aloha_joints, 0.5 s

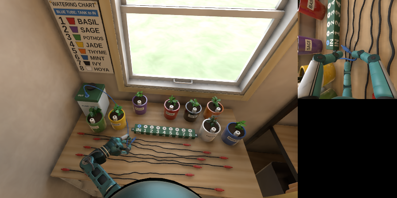R joints -56 13 64 -85 -90 -77, 457 173 48, 58 -41 -71, -58 41 -70, 28, tips 0 -22 152, 19 11 153, -19 11 152. Torso joints 705. Base. Head 6 48. Camera 108 9 838, 66 7 -75, 11 -99 0
[-0.969, 0.229, 1.114, -1.478, -1.564, -1.340, 0.19, 0.000, -0.022, 0.152, 0.019, 0.011, 0.153, -0.019, 0.011, 0.152, 0.705, 0.000, 0.000, 0.000, 0.113, 0.845]

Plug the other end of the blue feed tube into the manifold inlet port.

[-0.901, 0.185, 0.959, -1.701, -1.410, -1.120, 0.19, 0.000, -0.022, 0.152, 0.019, 0.011, 0.153, -0.020, 0.011, 0.152, 0.705, 0.000, 0.000, 0.000, 0.113, 0.845]
